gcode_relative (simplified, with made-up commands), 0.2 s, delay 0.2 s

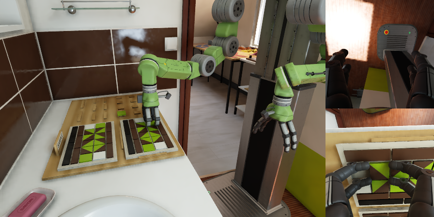R 529 -95 24, 2 2 -100, 18 98 2, 34, tips 18 -26 130, 18 24 130, -18 24 130, -18 -25 131. L 125 200 6, 0 0 -100, 0 -100 0, 126, tips 18 74 147, 18 -74 147, -18 -74 147, -18 74 147. Base. Camera 804 660 456, -37 -83 -41, -91 41 -2

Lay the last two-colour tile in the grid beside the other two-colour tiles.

T1 G91 G1 X0.0 Y0.0 Z0.0 A0.0 B0.0 C0.0 S19.0
T1 M100 (index) 0.0 1.3 0.3
